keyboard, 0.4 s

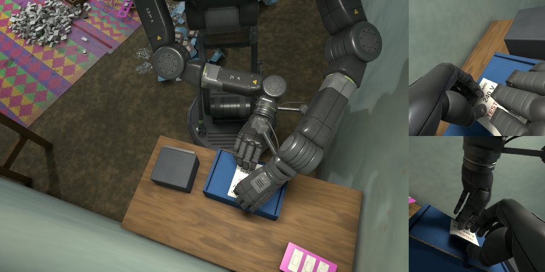R 37 754 248, -26 73 -63, -31 -68 -66, 19, tips 14 29 124, 21 63 126, 4 62 125, -13 64 121, -27 66 109. L 19 766 180, -10 99 8, 82 4 57, 9, tips 15 -35 124, 21 -61 126, 4 -59 124, -13 -62 122, -28 -63 109. Base. Camera 865, -12 90 41, 99 13 0

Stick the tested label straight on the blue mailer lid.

R> d5 r1 w14 x1 thumb 1 1 1 L> z13 thumb 0 2 0 middle 0 -2 1
